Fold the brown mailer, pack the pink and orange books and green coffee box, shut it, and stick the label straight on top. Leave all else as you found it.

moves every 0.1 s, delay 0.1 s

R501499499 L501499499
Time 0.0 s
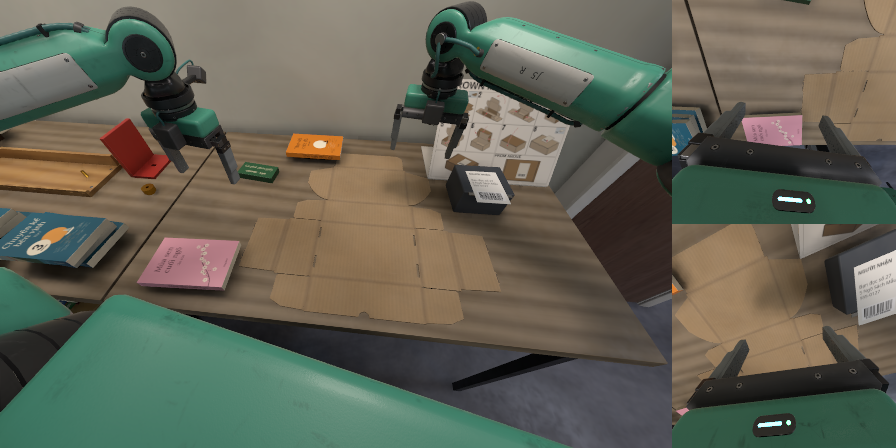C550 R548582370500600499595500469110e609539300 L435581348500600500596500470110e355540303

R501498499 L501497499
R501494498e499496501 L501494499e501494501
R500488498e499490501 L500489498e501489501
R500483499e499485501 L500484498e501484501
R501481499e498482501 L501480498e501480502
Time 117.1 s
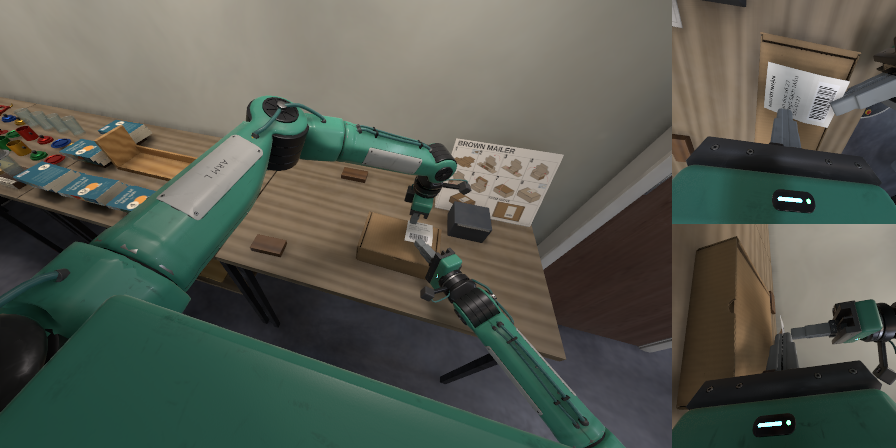C550 R553647352463513592499401513000e613641217 L558644368500600502466502406000e472557347

R489528498491500503500e494502505
R497519497493499502500e500499503
R498507498497499501500e501499503
R499500499e502499503
Re502499502
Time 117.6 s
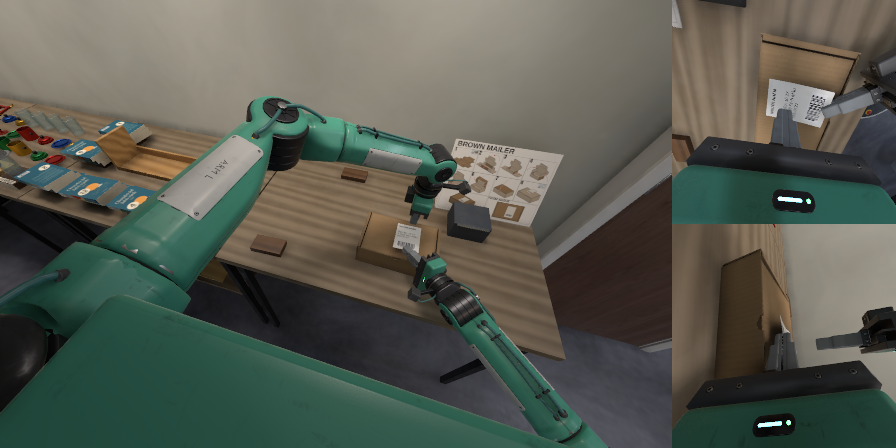C550 R551655352462519591502402521000e611642217 L558644368500600502466502406000e472557347

hold
hold
L500512504
L502525508
L502531509
L502528509
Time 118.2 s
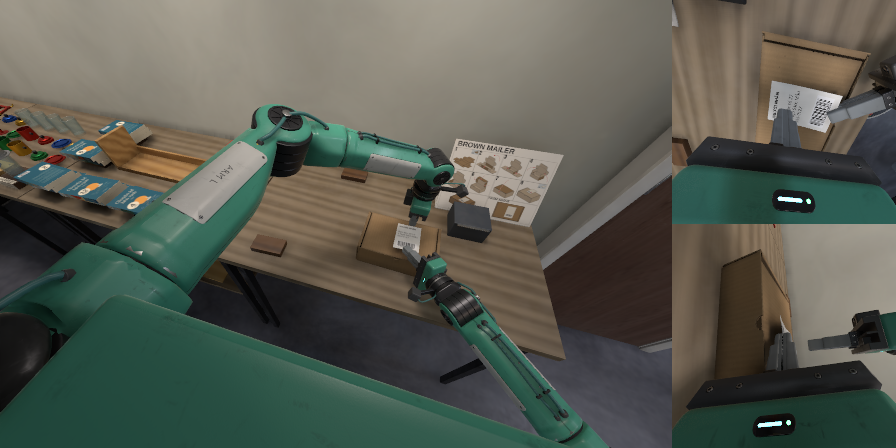C550 R551654352462519591502402521000e611642217 L559653371500600502466502406000e475564346

L501522506e511517494
L500515501e507510495
L498508500
hold
hold
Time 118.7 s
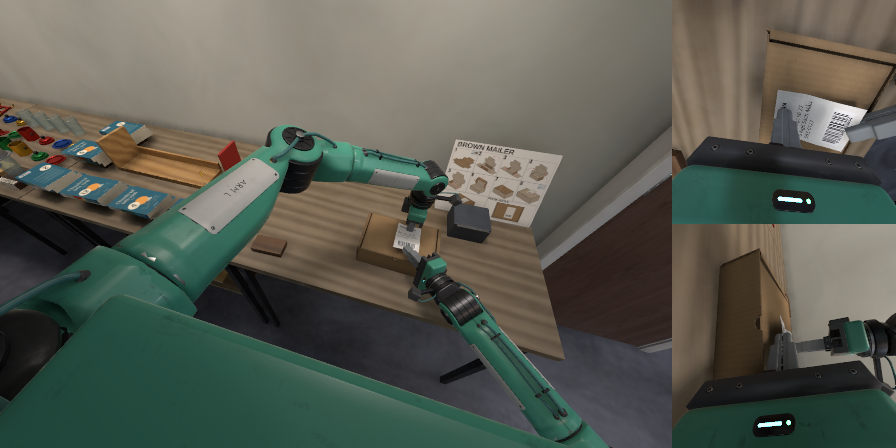C550 R552655352462518591502402521000e611642218 L560659373501600502465502406000e478569345

hold
R499500500500500500500
hold
hold
hold
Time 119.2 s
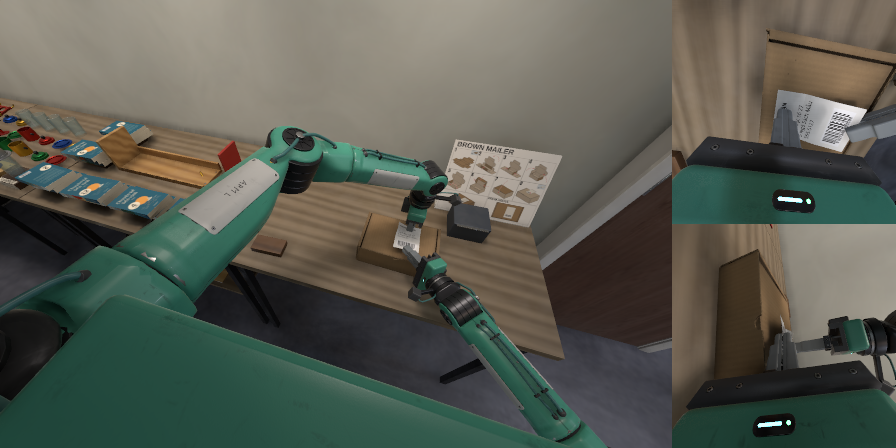C550 R552655353462517591504402520000e611642218 L560659373501600502465502406000e478569345

R499500500500500500500
hold
hold
hold
R499500500499500498512
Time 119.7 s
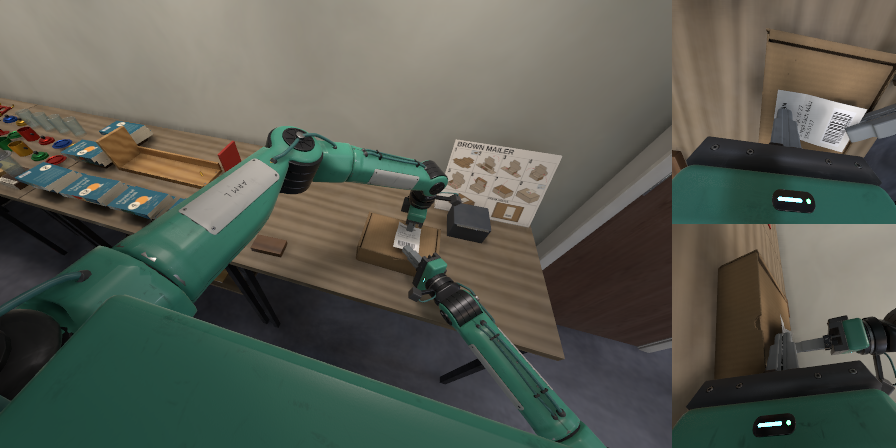C550 R552655353462516591505402520000e611642218 L560659373501600502465502406000e478569345

R498500499499500497500
R497499497
R493496485500500498500
R489494472501499498495
R489499468
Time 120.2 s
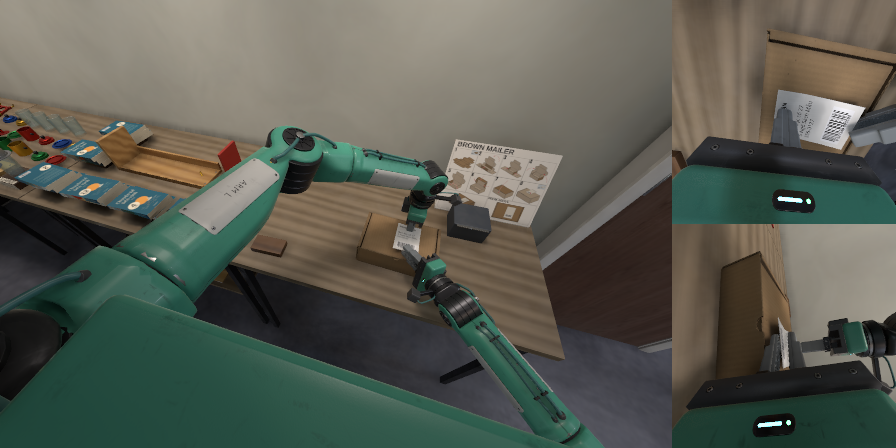C550 R550654348462518591502402520012e609643212 L560659373501600502465502406000e478569345

R490507472501500499495
R491516487499500494500
R494520503497500490500 L498505500
R498516512498500493500 L498504500
R501508511 L498503500
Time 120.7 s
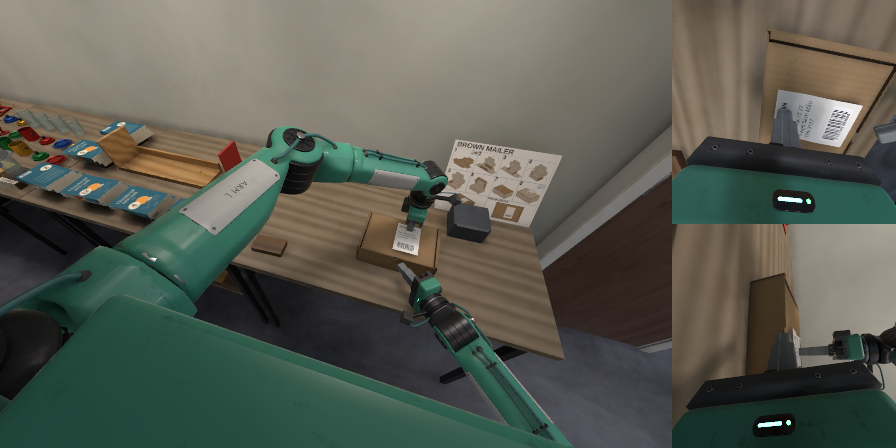C550 R546661342464523590492403522000e606645209 L560659373501600502466502406000e478569345

R502502506
hold
hold
R499500499
hold
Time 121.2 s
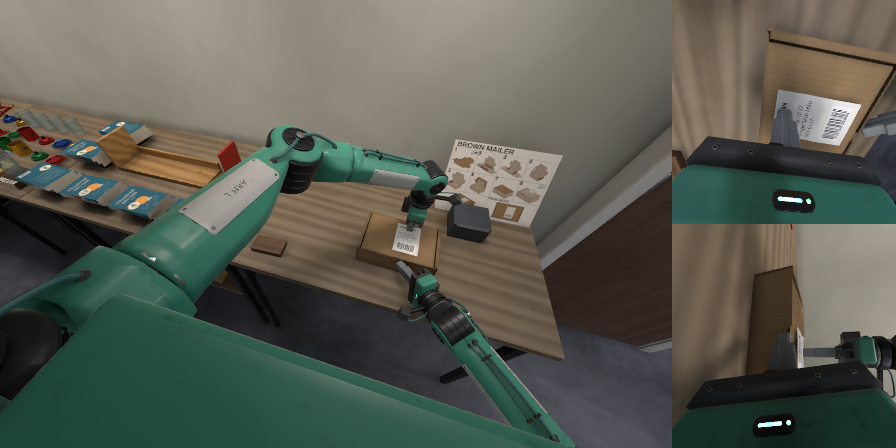C550 R546662343464523590492403522000e606645210 L560659373501600502466502406000e478569345

hold
R499500501
hold
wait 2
L495503491
L492504483
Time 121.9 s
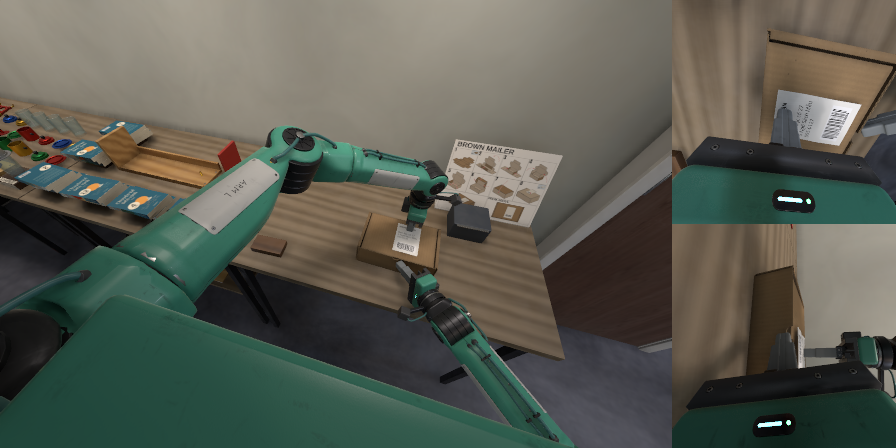C550 R546662343464523590492403522000e606645210 L560659373501600502466503406000e477568345

L490504477
R500500500500500499500 L490504474
L490504474
L490504474499501501500e493497503
L490505475e495495502
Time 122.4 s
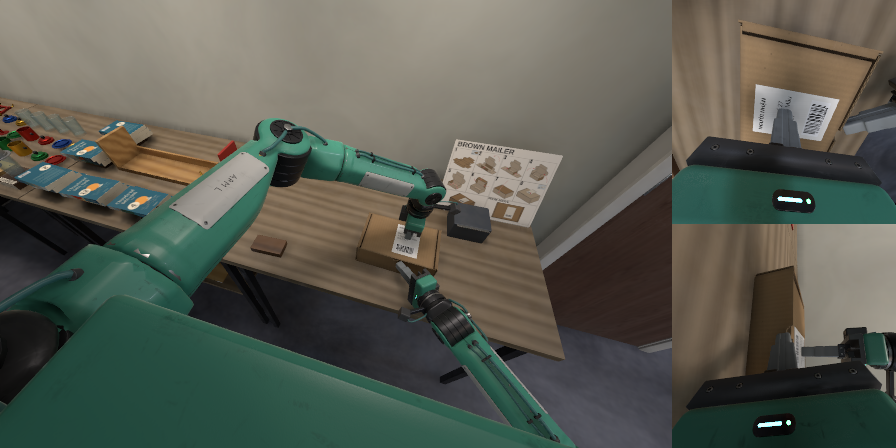C550 R546662343463524590491403522000e607644210 L556659362501600503466504406000e471565347

L491505475
L490505474
L490505475
L493504482
L496504490
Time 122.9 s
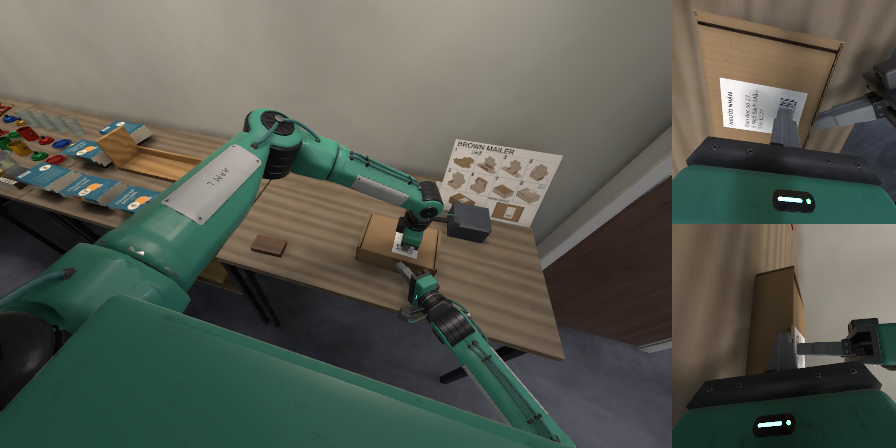C550 R546662343464524590491403522000e606644209 L552659353501600503466503406000e468563349

hold
hold
R495496490500501500500 L497493494499501500500
R495492479499502500516 L494483494499502500516
R511486475498502499500 L478476504e480481506
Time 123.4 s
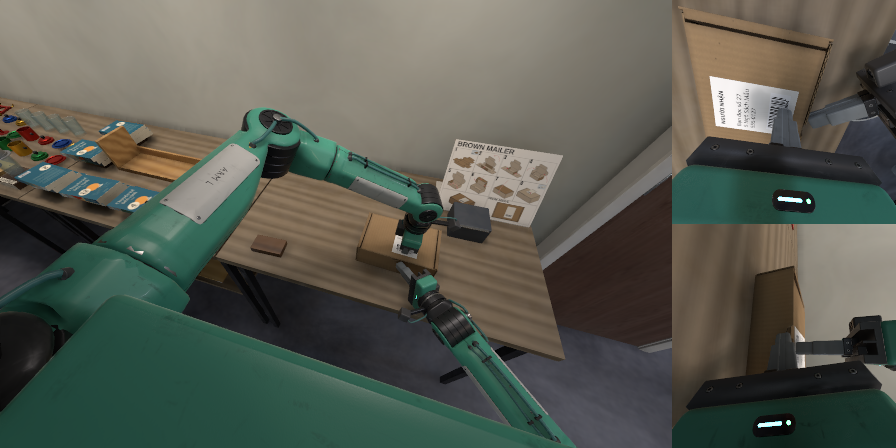C550 R545661339464524590491403522000e604645204 L551658350501600502465503406000e466561349

R532482477497501498528e534477482 L459478511499501501524
R543482480496500498500e547468487 L450480516
R544483481496499499516e549462488 L449482517499500500516
R545481481496500499500 L450481517
R544482480496500498516 L450481516499500501516
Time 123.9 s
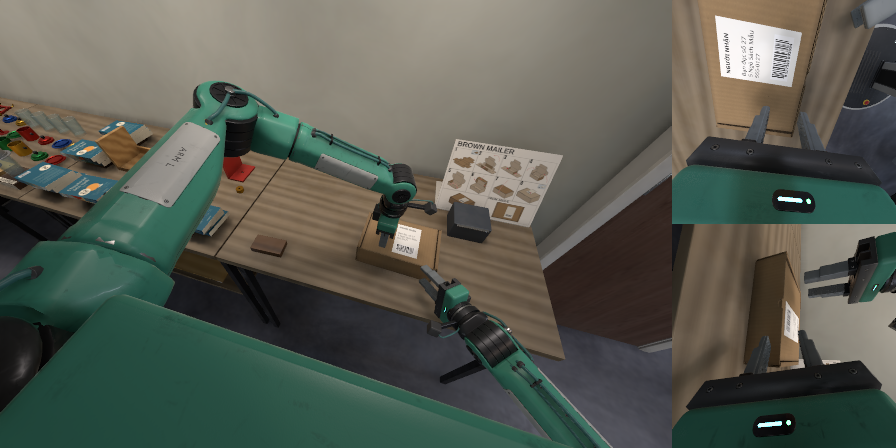C550 R564652328466531589489405529047e626627195 L530647358501600502464502407048e443551353

R544481480496500498500 L450481515e454486497
R544481480496500498516 L450481516499500501516e456486495
R544482480496500498500 L450482516e456489493
R540483482496500498500 L453483515e460492492
R525489489 L470490509e475496494
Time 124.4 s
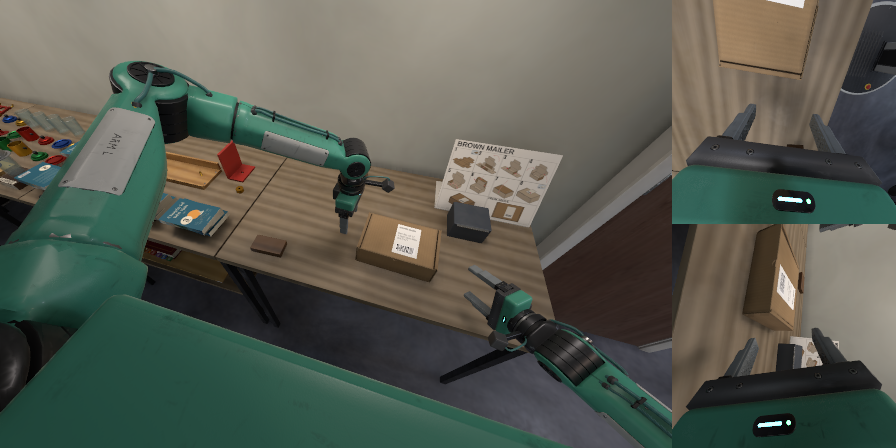C550 R588643317467539586486408536080e646596187 L504637367500600500464500407080e418544350

L489496503e493499498
Le500501500
hold
hold
R498499498
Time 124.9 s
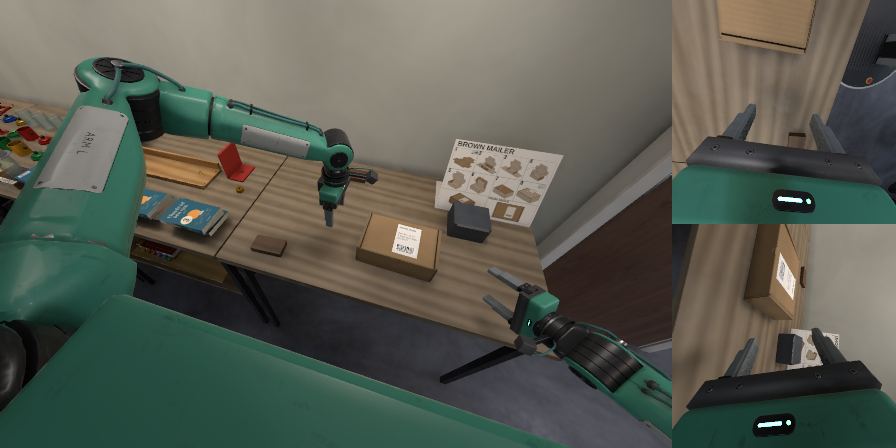C550 R593641316467540585486408538080e647593187 L499635369499600500464500407080e415544349

hold
hold
hold
hold
hold
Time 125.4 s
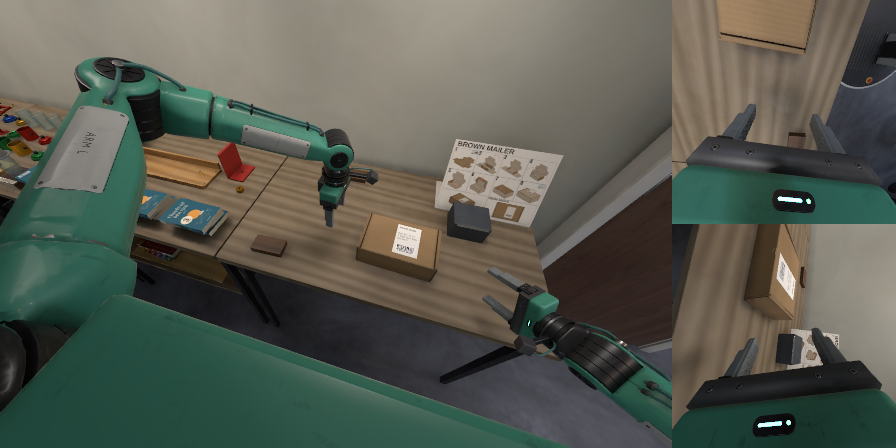C550 R593641316467540585486408538080e647593187 L499635369499600500464500407080e416544349

hold
hold
hold
hold
hold
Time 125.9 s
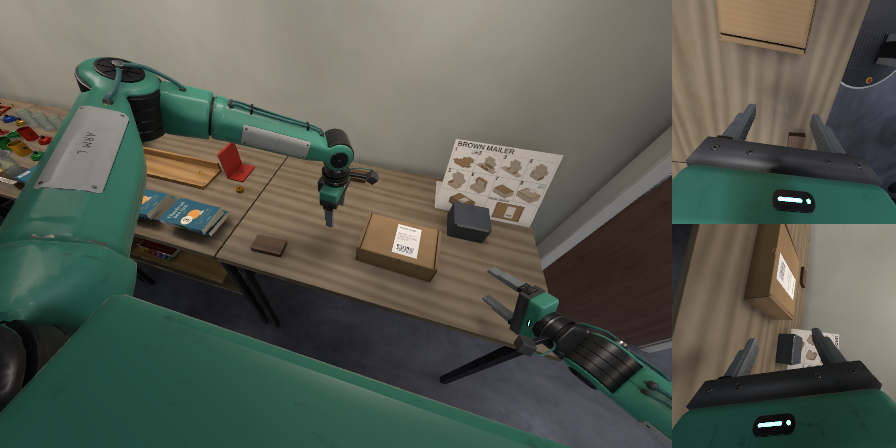C550 R593641316467540585486408538080e647593187 L499635369499600500464500407080e416544349

done
